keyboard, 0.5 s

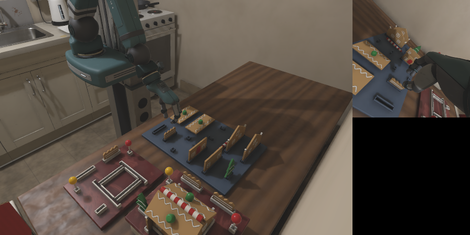R -21 485 637, 4 100 -4, 72 -5 -69, 24, tips 15 28 124, 23 66 125, 7 66 125. Base. Camera 1456, 0 61 79, 100 0 0

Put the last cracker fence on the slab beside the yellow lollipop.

> a1 f44
